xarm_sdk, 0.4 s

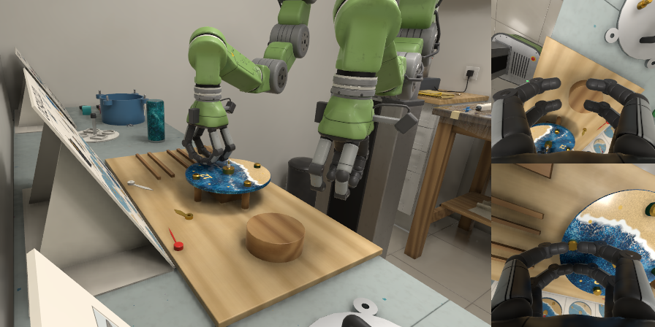R 499 10 67, -1 0 -100, -33 94 1, 11, tips 18 -13 130, 18 13 131, -18 7 131, -18 -7 130. L 451 352 127, 0 0 -100, 91 41 0, 33, tips 18 25 131, 18 -25 131, -18 -25 130, -18 24 131. Base. Camera 851 661 340, -54 -76 -35, -83 56 6
right.set_servo_cartesian([498.9, 10.4, 66.7, 179.6, -0.6, -160.7])
right.set_gripper_position(71)
right.move_thumb(18.4, -13.2, 130.0)
right.move_index(18.4, 13.3, 130.6)
right.move_middle(-18.4, 6.5, 130.5)
right.move_ring(-18.4, -7.0, 130.1)
left.set_servo_cartesian([450.6, 352.1, 127.0, -179.8, 0.1, 114.5])
left.set_gripper_position(224)
left.move_thumb(18.4, 24.7, 130.7)
left.move_index(18.4, -24.6, 130.9)
left.move_middle(-18.4, -24.6, 130.5)
left.move_ring(-18.4, 24.4, 130.6)
base.move(0.0, 0.0, 0.0)

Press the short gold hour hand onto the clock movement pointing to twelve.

right.set_servo_cartesian([498.9, 10.2, 66.5, 179.6, -0.6, -160.7])
right.set_gripper_position(169)
right.move_thumb(18.4, -20.0, 130.1)
right.move_index(18.4, 21.2, 130.7)
right.move_middle(-18.4, 18.4, 130.5)
right.move_ring(-18.4, -18.5, 129.9)
left.set_servo_cartesian([450.6, 352.1, 127.0, -179.9, 0.0, 114.5])
left.set_gripper_position(223)
left.move_thumb(18.4, 24.9, 131.2)
left.move_index(18.4, -25.0, 131.5)
left.move_middle(-18.4, -25.0, 130.8)
left.move_ring(-18.4, 24.8, 131.0)
base.move(-0.2, 0.0, 0.0)
